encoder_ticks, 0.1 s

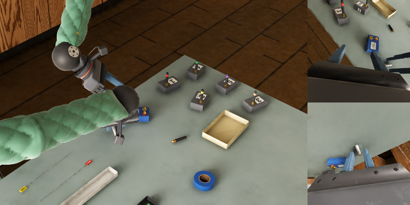R joints 114 53 -123 110 -53 57 -66, 707 -208 825, -13 48 -87, -97 -26 0, 28. L joints 108 19 -112 121 47 -81 112, 715 -79 857, 76 0 -64, 0 -100 0, 76. Torso joints 482. Camera 749 -1383 1879, 5 77 -63, 100 -2 5
3346,2652,647,3301,1445,2698,1298,28,3280,2267,771,3429,2578,1122,3324,76,482

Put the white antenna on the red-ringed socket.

3341,2653,646,3300,1443,2694,1296,23,3280,2267,772,3429,2578,1122,3324,76,482
